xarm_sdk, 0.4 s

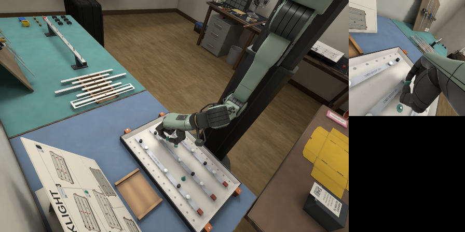R 489 -110 847, 3 -6 -100, 25 -97 6, 2, tips 22 40 129, 24 70 131, 8 52 84, -13 49 74. Base. Camera 917 105 1469, -63 -32 -70, -63 74 23
arm.set_servo_cartesian([488.6, -110.0, 846.9, 176.5, -0.6, 14.6])
arm.set_gripper_position(14)
arm.move_thumb(22.2, 40.0, 128.6)
arm.move_index(24.3, 69.5, 130.7)
arm.move_middle(8.3, 52.3, 83.9)
arm.move_ring(-13.4, 49.5, 74.4)
base.move(0.0, 0.0, 0.0)

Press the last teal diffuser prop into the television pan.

arm.set_servo_cartesian([449.9, -67.9, 837.5, 177.2, -0.5, 13.3])
arm.set_gripper_position(0)
arm.move_thumb(22.3, 41.1, 127.5)
arm.move_index(24.2, 67.4, 129.6)
arm.move_middle(8.3, 52.4, 84.1)
arm.move_ring(-13.4, 48.9, 74.1)
base.move(-0.2, 0.0, 0.0)
